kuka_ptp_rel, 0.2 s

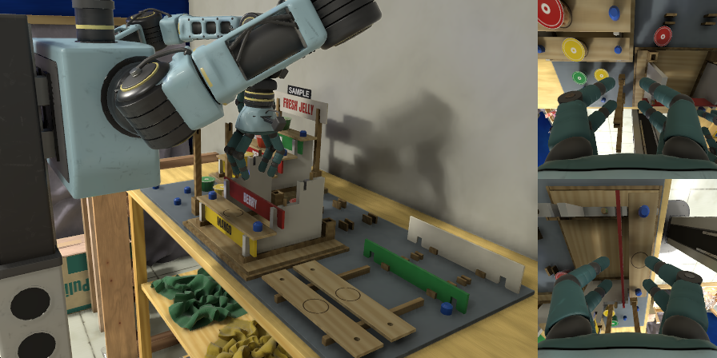R joints 125 27 -114 121 -63 69 83, 338 -50 181, -5 1 -100, -100 2 5, 44, tips 19 -30 131, 19 30 131, -19 30 131, -19 -30 131. L joints 111 41 -99 101 -73 92 -32, 463 151 240, 0 0 -100, -1 -100 0, 30, tips 19 23 131, 19 -23 131, -19 -23 131, -19 23 131. Torso joints 674. Base. Camera -164 -862 477, 53 79 -31, 84 -55 3

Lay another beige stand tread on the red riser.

R: PTP_REL {A1 1.91, A2 8.97, A3 -3.33, A4 8.02, A5 -3.52, A6 0.15, A7 -0.62}
R: GRIP(45.0)
L: GRIP(29.9)
